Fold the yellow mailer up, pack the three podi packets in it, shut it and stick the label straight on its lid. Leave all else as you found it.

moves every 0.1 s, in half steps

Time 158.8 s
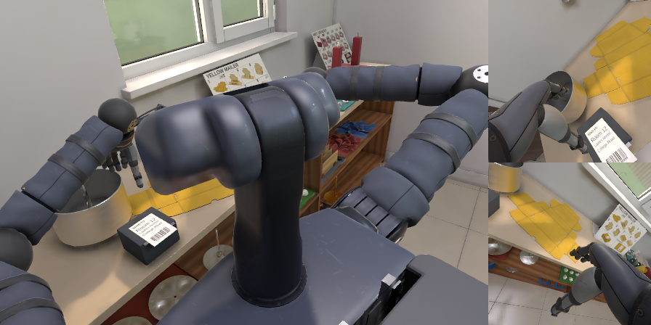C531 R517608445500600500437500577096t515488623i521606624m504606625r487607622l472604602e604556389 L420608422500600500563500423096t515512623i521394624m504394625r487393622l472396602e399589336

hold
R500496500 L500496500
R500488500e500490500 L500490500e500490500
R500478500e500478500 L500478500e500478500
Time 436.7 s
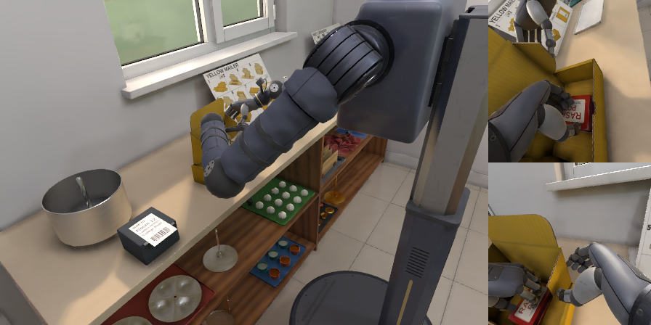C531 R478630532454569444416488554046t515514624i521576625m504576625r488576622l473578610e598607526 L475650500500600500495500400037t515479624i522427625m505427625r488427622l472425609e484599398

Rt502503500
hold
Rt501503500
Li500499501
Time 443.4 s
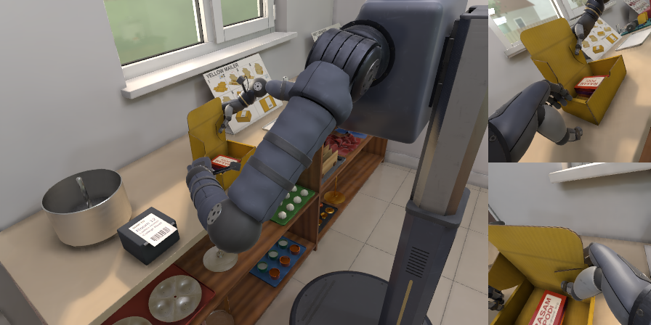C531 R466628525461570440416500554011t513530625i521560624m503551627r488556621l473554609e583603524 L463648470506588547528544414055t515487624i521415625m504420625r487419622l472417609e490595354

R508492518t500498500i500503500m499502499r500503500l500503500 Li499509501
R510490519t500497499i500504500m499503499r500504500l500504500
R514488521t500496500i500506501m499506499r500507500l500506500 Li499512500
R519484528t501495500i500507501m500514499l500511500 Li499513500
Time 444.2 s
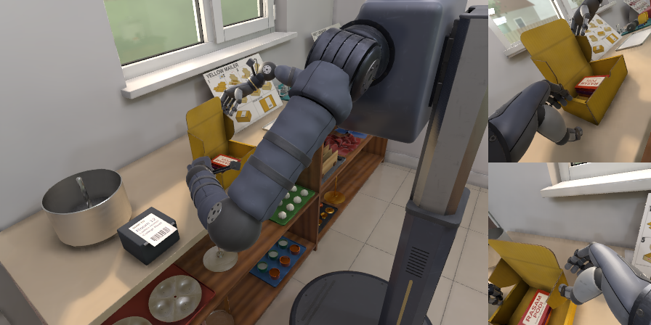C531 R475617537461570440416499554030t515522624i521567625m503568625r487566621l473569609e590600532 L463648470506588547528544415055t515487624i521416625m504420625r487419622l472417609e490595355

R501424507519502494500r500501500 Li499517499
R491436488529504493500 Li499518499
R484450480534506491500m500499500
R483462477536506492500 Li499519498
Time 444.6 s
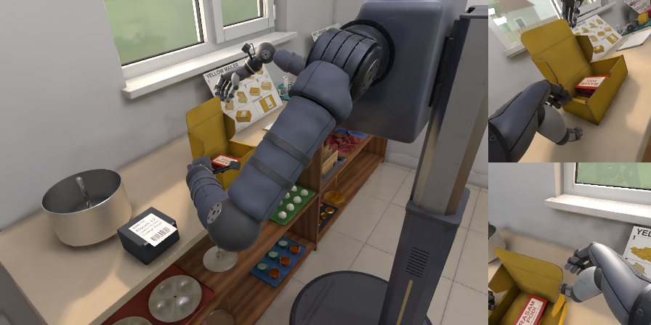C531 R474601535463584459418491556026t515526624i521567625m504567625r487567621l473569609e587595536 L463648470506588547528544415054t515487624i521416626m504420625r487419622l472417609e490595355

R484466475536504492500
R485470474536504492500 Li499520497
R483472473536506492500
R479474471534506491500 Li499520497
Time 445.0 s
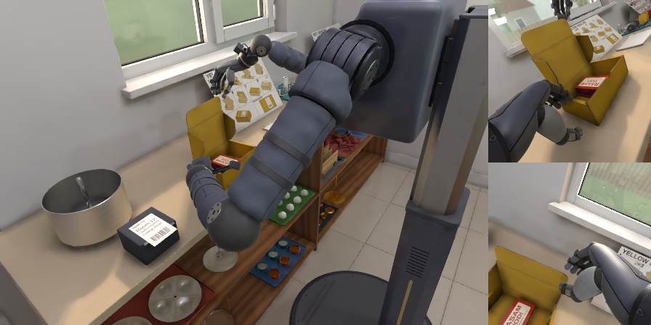C531 R472595530467593485419480556025t515526624i521567625m504567625r487567621l473569609e580591536 L463648471506588547528544415054t515487624i521418625m504420625r487419622l472417609e490595355

R477474467534504491500
R475478462534504491500 Li499520497
R469480452533504493500
R460486440531504494500 Li499521497
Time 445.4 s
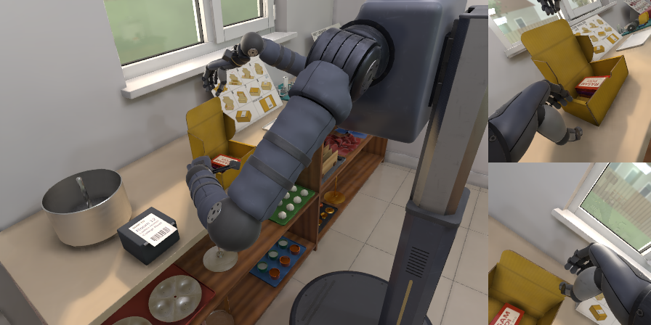C531 R466590522472595510420471552025t515526624i521567625m504567625r487567621l473569609e569587532 L463647471506588547528544415053t515487624i521418625m504420625r487419622l472417609e490595355

R446498428519502494500e431480456
R445508429508502498500e441484454
R468508458
R491504488 Li499522497
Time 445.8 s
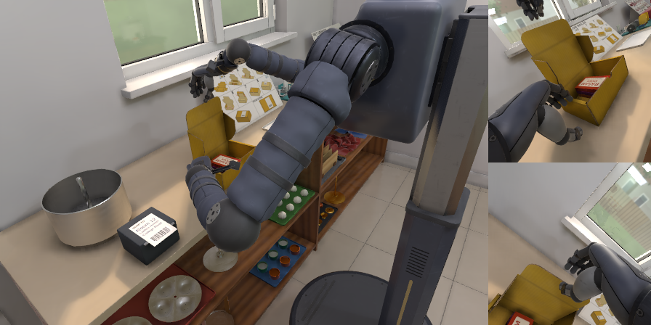C531 R458590510474595517420469551025t515526624i521567625m504567625r487567621l473569609e557584524 L463648471506588548528544415054t515487624i521418625m504420625r487419622l472417609e490595355

hold
R498502504
R495508502
R493526505500502500500 Li499522496
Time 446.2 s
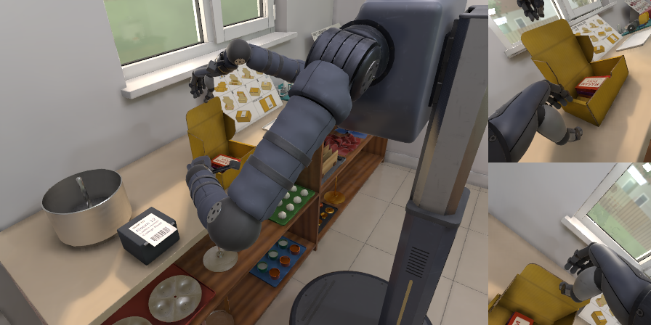C531 R458591511474595517420469551025t515526624i521567625m504567625r487567621l473569609e557584524 L463647471506588548528544415053t515487624i521419625m504420625r487419622l472417609e490595355

R495542509
R495548513500504500500 Li499523496
R494540511500504500500
R495524504 Li499523496
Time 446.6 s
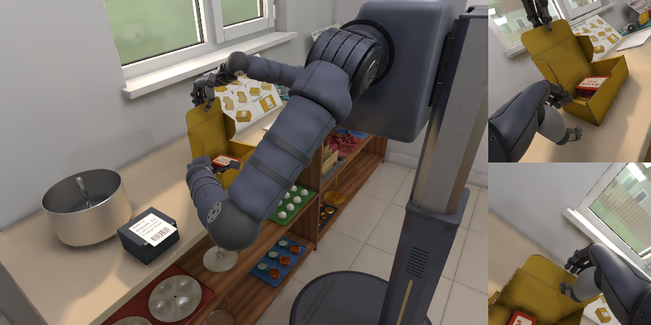C531 R457600513474595517421469553025t515526624i521567625m504567625r487567621l473569609e559588523 L463647471506588548528544415053t515487624i521419625m504420625r487419622l472417609e490595355

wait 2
Rt500501500m500499500r500499500l500499500
Rt500504500i500496500m500495500r500496500l500495500 Li499524496
hold
Rt499504500i500496500m500495500r500496500l500496500
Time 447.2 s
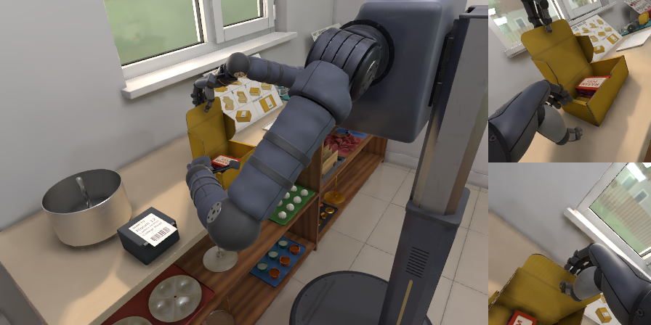C531 R457601513474595517421469553019t516529624i521564625m504563625r487564621l473565609e560588523 L463647471506588548528544415053t515487624i521419625m504420625r487419622l472417609e490595355

Rt499504500i500496500m500495500r500495500l500496500
Rt500504500i500496500m500495500l500496500
Rt500504500i500496500m500495500r500495500l500496500
Rt500504500i500496500m500495500r500495500l500496500 Li499524496
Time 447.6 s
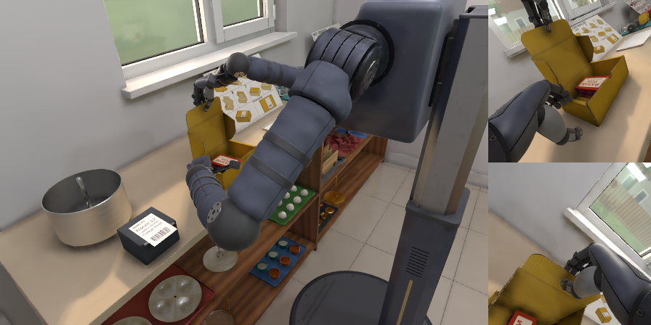C531 R457601513474595517421469553010t515534624i521560625m504557625r487559621l473561609e560588523 L463647471506588548528544415053t515487624i521419625m504420625r487419622l472417609e490595355

Rt500504500i500496500m500495500r500495500l500496500
Rt500504500i500496500m500495500r500495500l500496500
Rt500504500i500495500m500496500r500495500l500496500
Rt500499500i500495500m500499500l500496500
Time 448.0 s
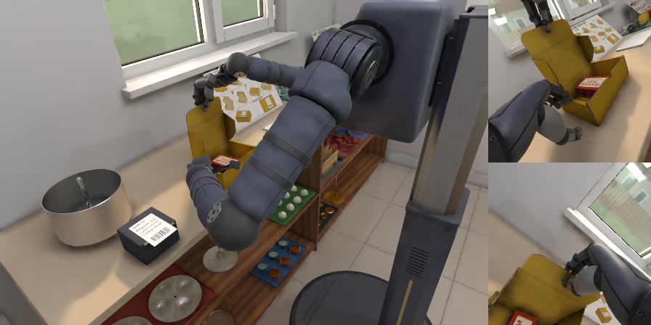C531 R457600513474595517421469553002t515536625i521555625m504553626r487554622l473556609e560588523 L463647471506588548528544415053t515487624i521419625m504420625r487419622l472417609e490595355

Ri500495500r501500500
Rt501511496i500497498m500497498r501498499l500499500 Li499525495
Rt502523492i499492496m500494497r501497499l500499500
Rt504533486i499488493m501491496r500496498
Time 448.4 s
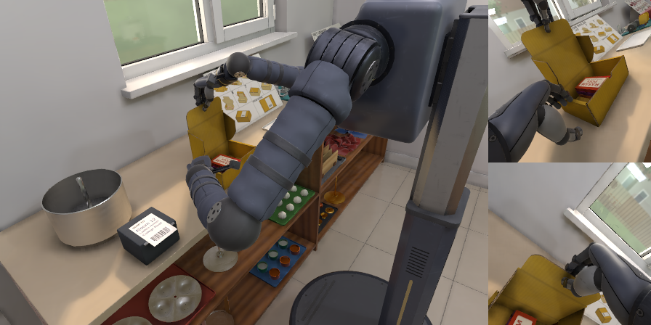C531 R457600513474595517421469553000t515537624i521552625m504552625r488553622l472555609e560588523 L463647471506588548528544415053t515487624i521419625m504420625r487419622l472417609e490595355

Ri499487493m501491495r501495498l501497499
Ri499486493m501490495
Rt503529486
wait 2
Li499525495
hold
R495500502
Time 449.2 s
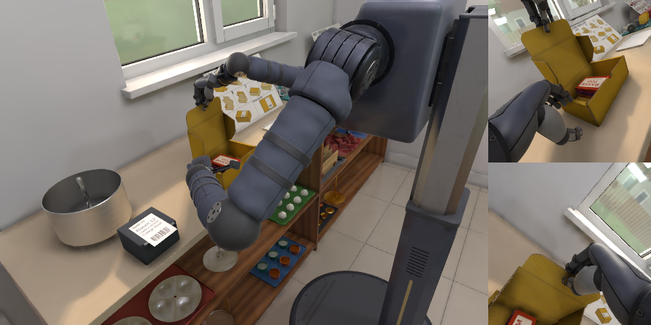C531 R457601513475595517421469553000t515539624i521552624m504551625r488553622l473554609e560588523 L463647471506588548528544415053t515487624i521419625m504420625r487419622l472417609e490595355

R493500501
hold
Li499525495
Ri499487494
R498502499
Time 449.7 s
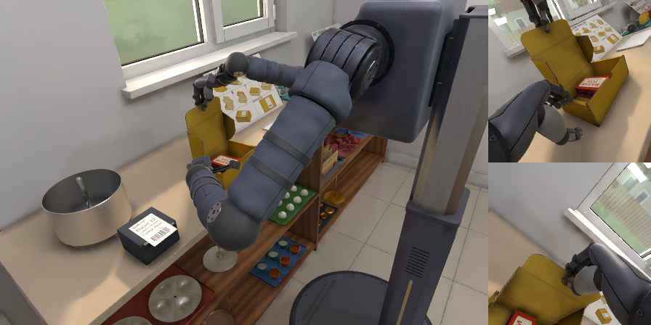C531 R457600513475595517421469553000t515539624i521552624m504551625r488553622l473554609e559588523 L463647471506588548528544415053t515487624i521420625m504420625r487419622l472417609e490595355

R511504492503502506500
R528506479509502514500 Li499525495
R539508471511502517500e537532507
R541510470512502520500e538532505
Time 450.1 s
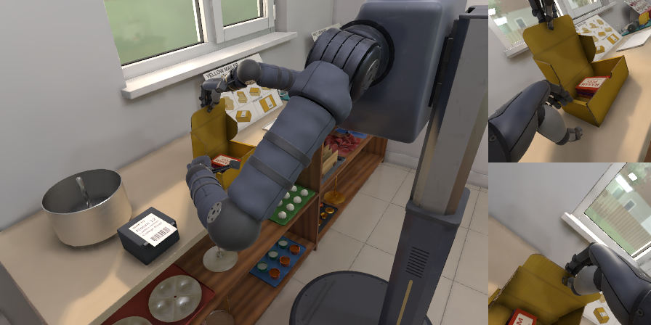C531 R462601509467592523424460551000t515539624i521552624m504551626r488553622l473554609e564592523 L463647471506588548528544415053t515487624i521420625m504420625r487419622l472417609e490595355

R531512476512502520500e536528501
R518512483512502520500
R511512488512500520500
R509512491511500517500
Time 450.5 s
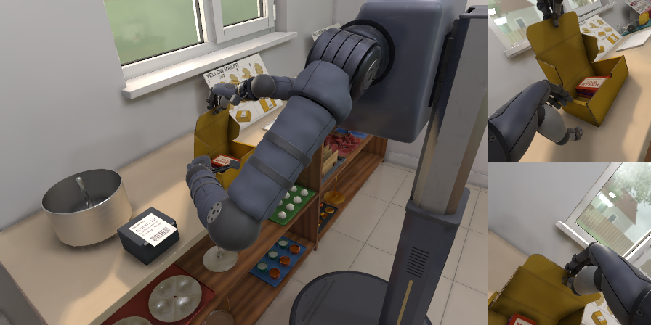C531 R468602505452581533432442545000t515539624i521552624m504551626r488553622l473554609e571597524 L463647471506588548528544415053t515487624i521420625m504420625r487419622l472417609e490595355

R507518490512500520500
R507526492513502523500
R505538491512502520500
R500550496509500516500
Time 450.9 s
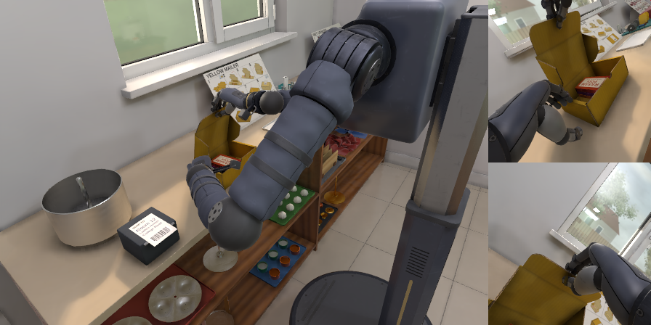C531 R470604504440569541443427539000t515540624i521552624m504552626r488553622l472555609e577601522 L463647471506588547528544415052t515487624i520421625m504420625r487419622l472417609e490595355

R496550500504500509500t504529486m500491495r500496498l500498499
hold
Li500522496
R493516501499500497500
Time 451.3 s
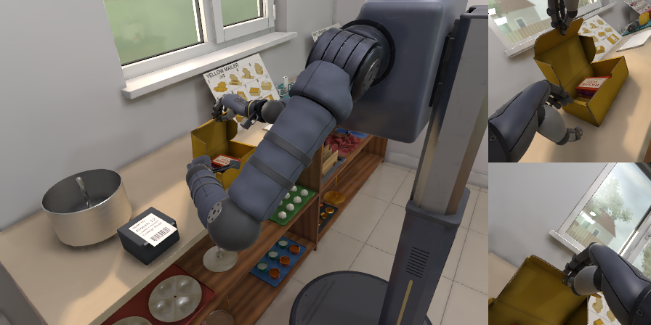C531 R470608504438566542446425537000t514539624i521551624m503552625r487552621l473553608e579603521 L463647471506588548528544415051t515487624i521422625m504420625r487419622l472417609e490595355

hold
R493516501t504528487i499488495m501491496r500498499 Li500520496
R490530501500500500500t503523490i499491496m501492497e498500499
R489546503501500503500t503520492i499493497m501493497r500499500l500501501 Li500520497
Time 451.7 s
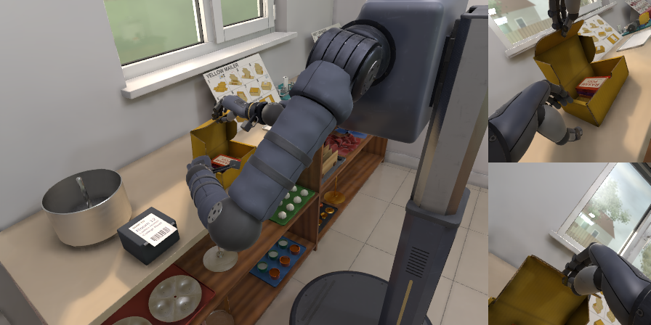C531 R470609504436564543447423536000t514539624i521552624m503553626r487552621l473553608e579603522 L463647471506588548528544415051t515487624i521422625m504420625r487419622l472417609e490595355

R488554505502500501500t503518493i499494498 Li499519497
R487556507t502516494i500494498m501492497r501500500
R488548505t502516494i500494498m501491497r501497499l500499500 Li499519497
Rt502517494r501497499 Li500519497
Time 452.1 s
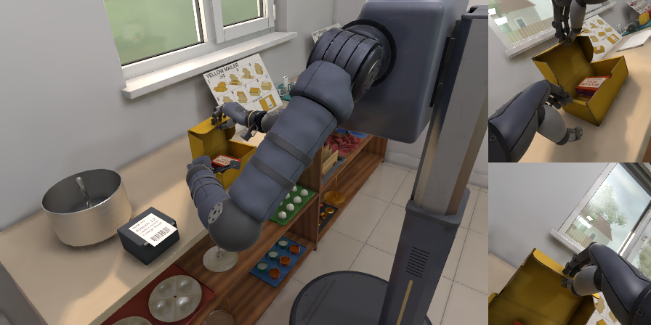C531 R469614504435561545449421534008t515534625i521555626m503559627r488554622l473553609e580605520 L463647470506588548528544415052t515487624i521422626m504420625r487419622l472417609e490595355

Rt502518494 Li500518497
Rt501514496i500495498m501489497 L503530495
Rt501512497i500496499m501490497r500498499
R495522502492500493500 Li499517497
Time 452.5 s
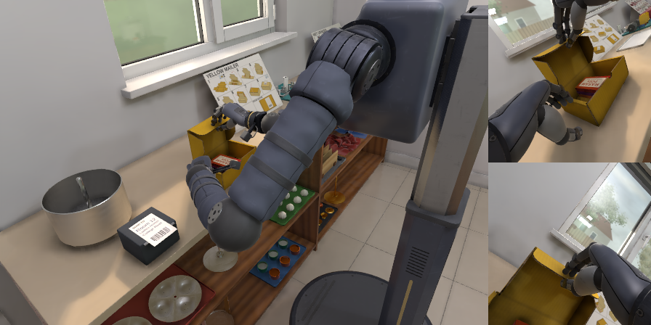C531 R469615504435562545449421534010t515533626i521555626m503560628r488553622l473553609e580605520 L463647470506588548528544415052t515487624i521422626m504420625r487419622l472417609e490595355

R497506501491500491500t501507497i500501499m501495497r500504500l499505501
R502490496492500489500t500495499i500511501m501508500r500510501l498511501
R506484494492500489500t500485499i501522501m500513498r499521501l499520501 Li500516497
R507484492493500492500t500482500i500518500m501513498r500516500l500520500
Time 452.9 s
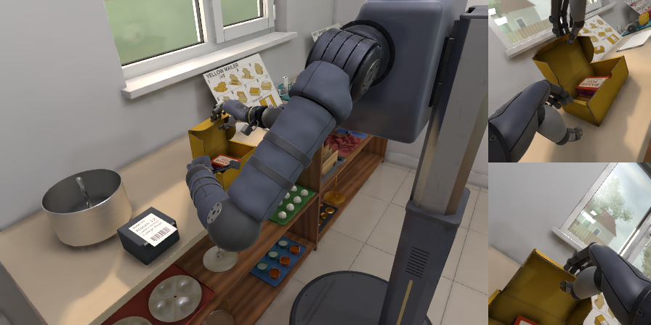C531 R471612503439567542444426538029t515526625i522570627m503569627r487567623l471567611e580605520 L463647471506588548528544415052t515487624i521422625m504420625r487419622l472417609e490595355

R508484493495500493500t500487500i499514498m501510498l501514499e498492508 Li499515498
R510482494495500493500i499504499m501509498r501508499l501508499 Li499515498
R510476494495500493500t500499500m500505499r500505499
R511474492495500493500m500501500 Li499514498
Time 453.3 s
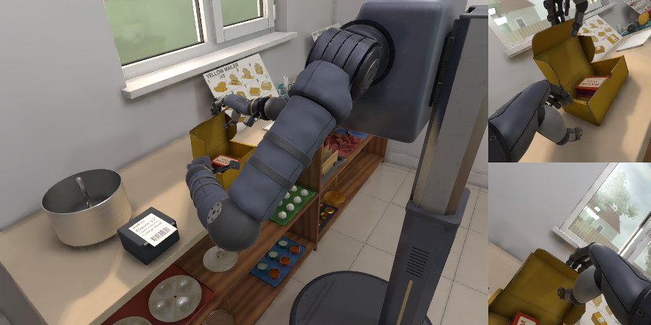C531 R474607501442572539441430540046t515517625i521577626m504579625r488577621l472579610e579603522 L463647470506588548528544415052t515487624i521421625m504420625r487419622l472417609e490595355

R511472492496500495500i500499500
R508472493496500495500
R486468504497500494500m500499500
R463462518497500494500 Li499514499
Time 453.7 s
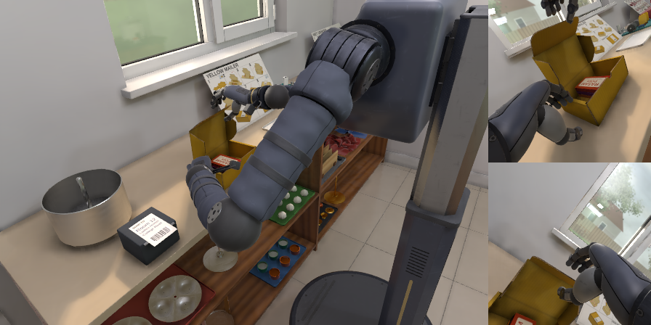C531 R475601500445574538439433542044t515517625i521577625m504577625r487577621l472579610e577602522 L463647470506588548528544415052t515487624i521421625m504420625r487419622l472417609e490595355

R450460525e458470507 Li499514499
R448464524497500496500e458468507
R446482528e466476504
R447504535e478484502
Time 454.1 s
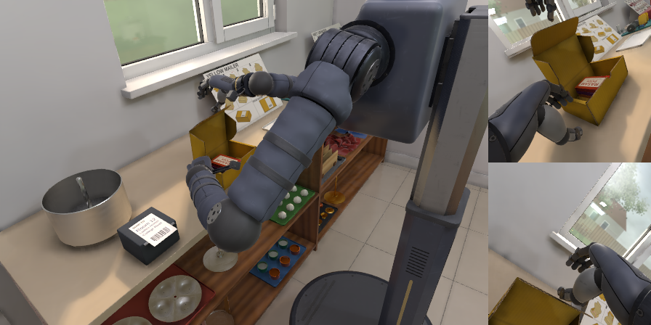C531 R463594506447577536437436543044t515517625i521577625m504577625r487577621l472579609e569596523 L463647470506588548528544415053t515487624i521420626m504420625r487419622l472417609e490595355

R465510527 Li499514498
R485504510
hold
Li498513499
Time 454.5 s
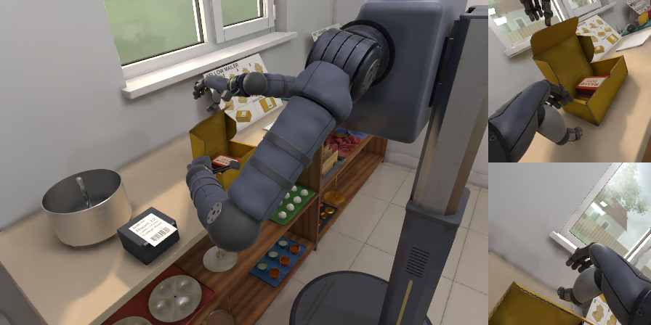C531 R460595508447576536437436543044t515517625i521577625m504577625r487577621l472579609e567595523 L463647470506588548528544415052t515487624i521420625m504420625r487419622l472417609e490595355

hold
hold
R496506503
R495506504
hold
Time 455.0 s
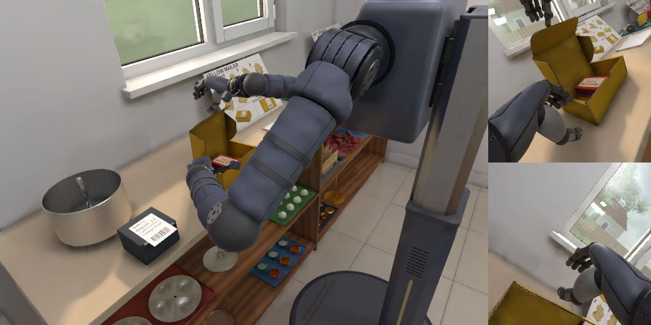C531 R460595508447576536437435543044t515517625i521577625m504577625r487577621l472579610e567595523 L463647470506588548528544415053t515487624i520420625m504420625r487419622l472417609e490595355

hold
hold
R495514504
R496526507 Li500514499
R508530498
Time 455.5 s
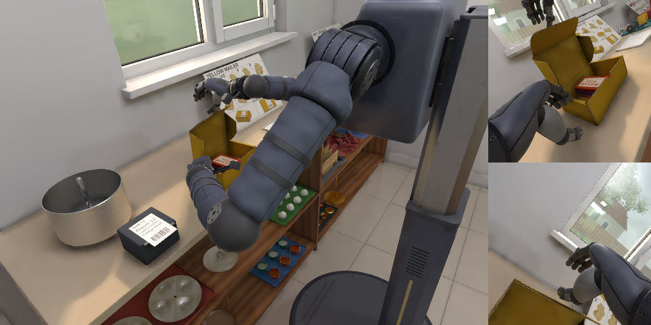C531 R460598509447577536437436543044t515517625i521577625m504577625r487577621l472579609e568596523 L463647470506588548528544415053t515487624i521420625m504420625r487419622l472417609e490595355

R522528485
R531530476
R537532474e525518495
R537538474500502500500e527520496
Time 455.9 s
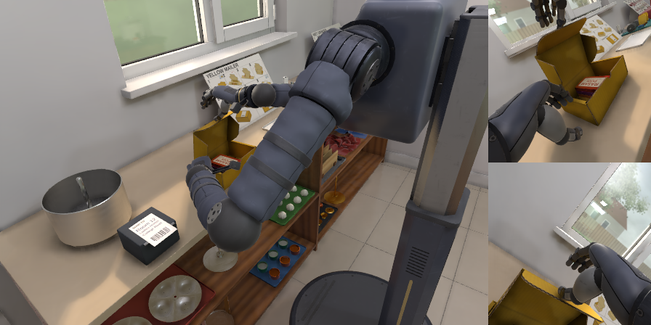C531 R467604504447576536437435543043t515519625i521577625m504577625r487577621l472579609e573600522 L463647470506588548528544415053t515487624i521420626m504420625r487419622l472417609e490595355

R536542476501502503500 Li499513498
R533548477503500504500t500497500
R529554479504500502500
R522556485504500502500t500495500
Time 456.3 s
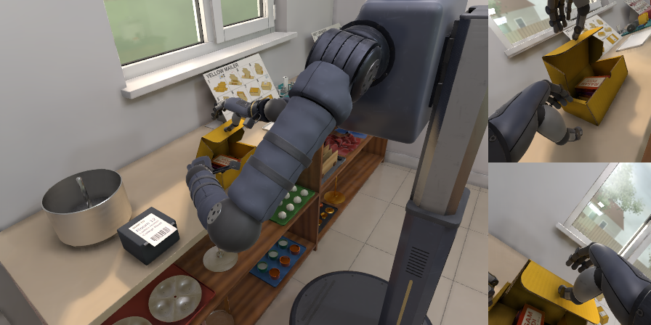C531 R474611499445575538439433542041t515521624i521577625m504577625r487577621l472579609e580606519 L463647470506588548528544415053t515487624i521420625m504420625r487419622l472417609e490595355

R516554488503500504500e523514492
R507552495t500495500 Li498513499
R502548501t501495500
R496542503499500497500
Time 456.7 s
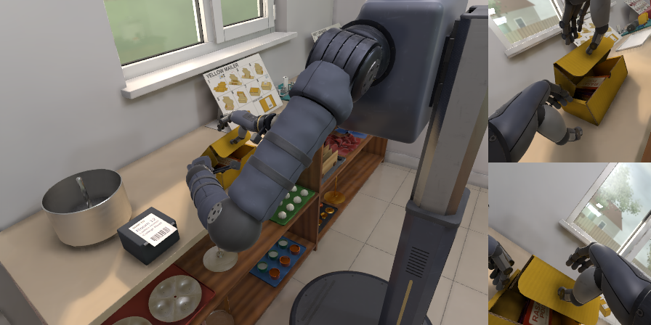C531 R478622496443573539440431542045t515517624i521577625m504577625r487577621l472579609e584608517 L463647470506588547528544415053t515487624i521419625m504420625r487419622l472417609e490595355

R493538505498500495500 Li499514499
R493536505495500493500
R493538505493500492500t501501501
R494538506494500490500t501502501
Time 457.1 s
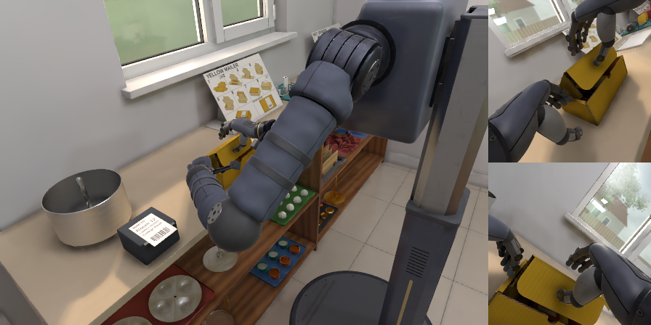C531 R478630496447577536437436544049t514513624i521577625m504577625r487577621l472579609e585609516 L463647470506588547528544415053t515487624i520419625m504420625r487419622l472417609e490595355

R495540504494500490500t501504501e496500498
R495538504491500488500t501505500e494498499
R493534505490500485500t501506500
R493522505492502489500t501506500 Li500515499
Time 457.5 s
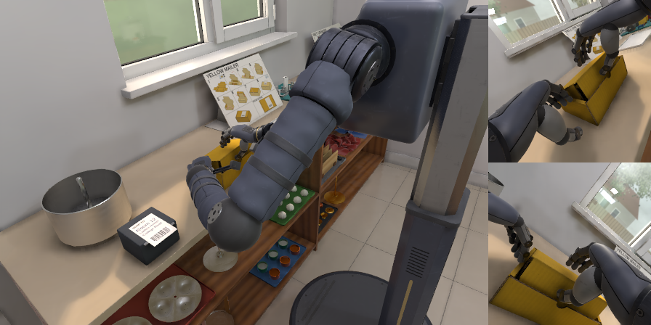C531 R479637495455584531431445547048t515513625i521577625m504577625r487577621l472579609e585609515 L463647470506588547528544415053t515487624i520419625m504420625r487419622l472417609e490595355

Rt501507500
Rt501507499
Rt502507499
R493504505500500500500t502507499 L502524496
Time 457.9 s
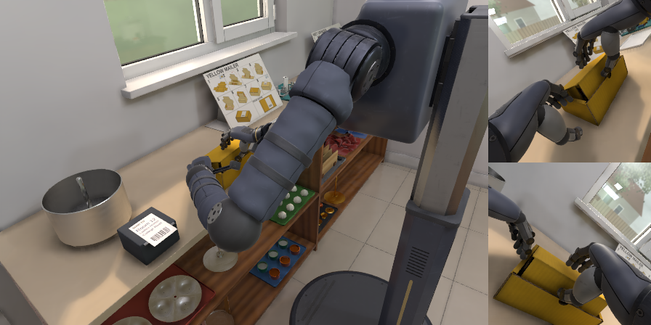C531 R479638495456585530430447548046t515516624i521577625m504577625r487577621l472579609e585610515 L463647470506588547528544415053t515487624i521420626m504420625r487419622l472417609e490595355

R498506504495498493500t502507500 L499500497
R503508499490498485500 L495476493
R509512496493498487500 L487464475
R516516488497500494500t500499500 L482462458i500492500
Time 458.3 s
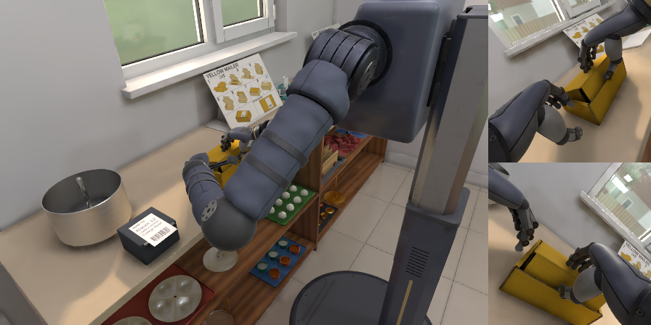C531 R480640495463589525426455550040t516522624i521577625m504578625r487577621l472579609e585609516 L462643468507589544528541413046t515487624i520434624m504420625r487419622l472417609e488592352

R517526489t499496500i500499500 L491478466i501487501
R511530492m500497500 L498492487i501488501
R503536499t499497500e504502497 Li500493500
R499536502i500499500
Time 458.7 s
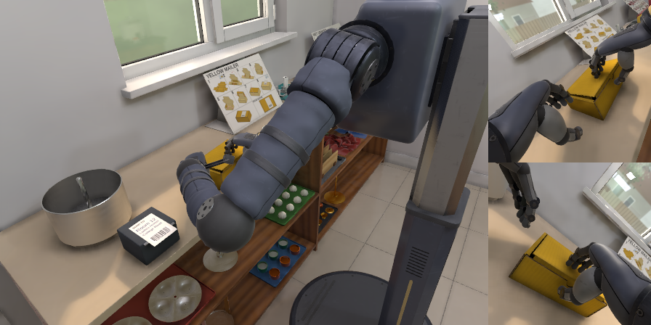C531 R483645493463590525426456550044t515519624i521577625m504578626r487577621l472579609e587611514 L460640463508589544528541413052t515487624i521421625m504420625r487419622l472417609e488588348

R499522502m500497499 Li500499500
hold
hold
R500510500m500496500
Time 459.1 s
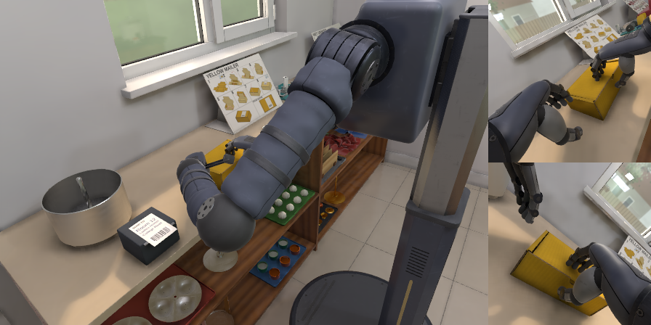C531 R483647493463589525426455550044t515518624i521577626m504578625r487577621l472579609e587611514 L461640463508589544527541413053t515487624i521420625m504420625r487419622l472417609e488588349

Rt500504500i500495500m500495501r500496500l500497500 L498498499t500495500i500504500m500504500r500504500l500503500
Rt500505500r500495500l500496500 L500474484504496505500t500488500i500511500m500512500r500511500l500511500
Ri500494500 L502452467509492509500t500495500i500502500m500501500r500505500l500506500
Rt500504500i500494500m500495500r500496500l500496500 L503458452515490515500i500502500m500502500r500502500l500501500
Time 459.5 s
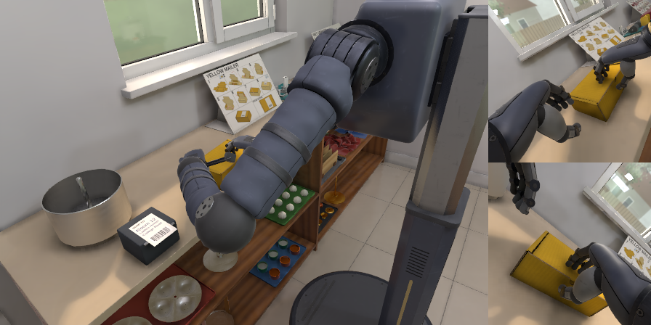C531 R483647493462589526426454550039t515522624i521575626m504577625r487573621l472575609e587611514 L460635460503588547529544415037t515479624i521427625m504427625r487427622l472425610e489584343

Rt500504500i500493500m500495500r500496500l500496500 L504478443521486520500t500498500i500504500m500504500r500503500l500503500
Rr500496500l500496500 L503490440522484523500i500505500m500505500
Rt500504500i500491499m500494500r500496500l500495500 L504496443522484523500i500505500m500505500l500504500
Rt500504500i500490499r500496500l500495500 L501498444523484524500t500499500i500501500m501500500l500502500
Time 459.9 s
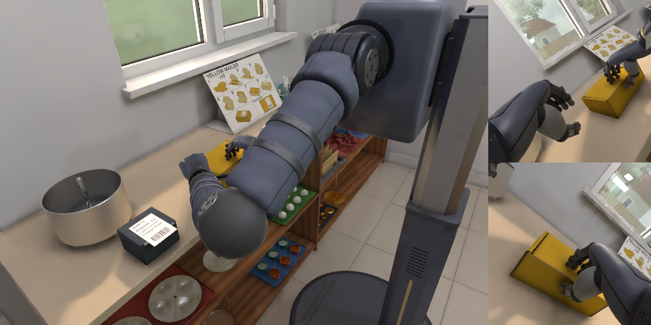C531 R483647493462589526427454550034t515526624i521574626m504576626r487568621l473571609e587611514 L461630447483579559529562427033t515478624i521430625m504430625r488430622l472428610e493573332

R502508501498498495500m500494499r500496500l500495500 L502498442523484524500t500496499i500503499m500502499
R505482512498494492500t500499500i500490499m500494499r500496500l500494500 L503500440522484523500t500498500i500501500m500501500
R506454523495488488500i500489499m500493499r500496500l500494500 L501502439522482523500t500497500i500502500
R497448544494480485500i500492499m500495500r500496500l500494500 L499502436522480523500t501493499i500504500m500502500
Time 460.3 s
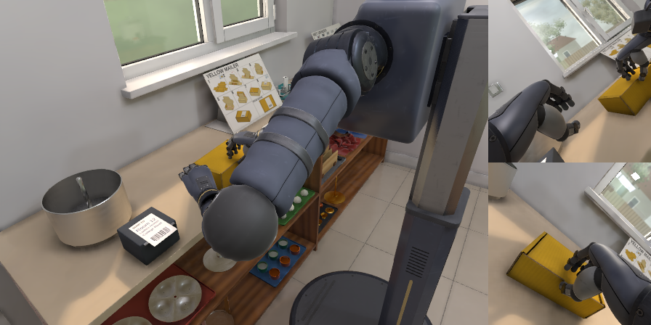C531 R483644494465591524423458548026t515527625i521565626m504571625r487564621l473565610e587609518 L460629436465565568525576440029t515475624i521432625m504431625r488430622l472428610e496569327

R487462557494474481500i500494500m500495500r500496500l500494500e494448574 L497504430520480522500t500500501i500499500m500501500
R483474561494472478500i500494500m500495500r500496500l500494500 L491510420516476516500m500500501
R481478560492470477500i500495500m500495500r500496500l500494500 L484516412515470510500t499504501m500499500
R481480560494470478500i500494500m500495500r500496500l500495500 L478522406512468504500i500499500
